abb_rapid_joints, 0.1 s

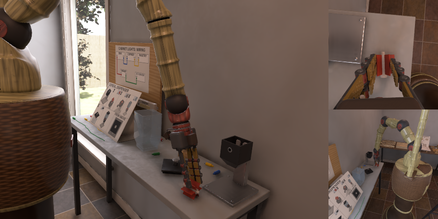R joints 11 45 31 88 100 -15 -53, 609 -183 62, 16 -29 -94, -87 -50 1, 32. Torso joints 410. Camera 282 -881 511, 28 93 -25, 96 -28 5
MoveAbsJ [10.9,45.2,30.9,88.2,100.0,-15.2,-53.0], vmax, fine, tool0;
g_MoveTo 31.5;
Set_torso [410.4];

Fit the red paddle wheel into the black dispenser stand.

MoveAbsJ [10.9,44.3,30.7,88.8,101.4,-15.3,-54.4], vmax, fine, tool0;
g_MoveTo 28.2;
Set_torso [409.4];
